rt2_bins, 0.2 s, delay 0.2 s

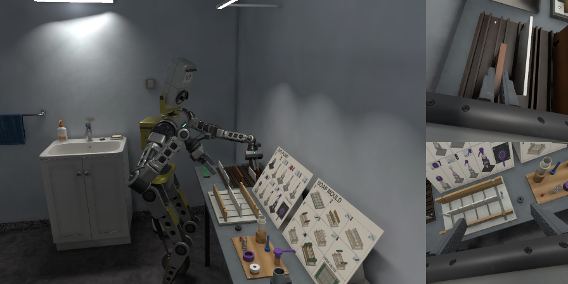R 342 -365 1079, 62 14 -77, 23 -97 0, 110. L 528 222 849, 22 -63 -74, -94 -33 0, 9. Base. Camera 572 -1724 1620, -16 94 -29, 99 17 0

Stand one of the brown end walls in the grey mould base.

0 128 128 128 128 128 128 0 128 128 156 128 128 128 254 128 128 128
